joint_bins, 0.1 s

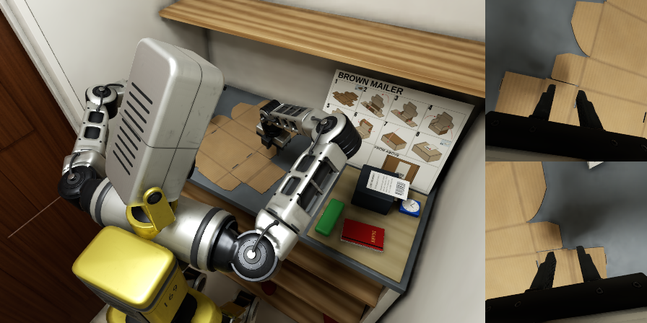R joints 114 17 -127 85 -75 55 79, 539 -80 70, 25 4 -97, -29 -95 -12, 36. L joints 101 35 -116 62 -67 55 4, 636 241 68, 32 -22 -92, -30 -95 12, 36. Torso joints 376. Base. Camera -193 -334 838, 60 32 -73, 41 -91 -5

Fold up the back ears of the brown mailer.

121 122 127 117 127 126 128 83 116 117 137 98 136 130 106 83 128 128 128 128
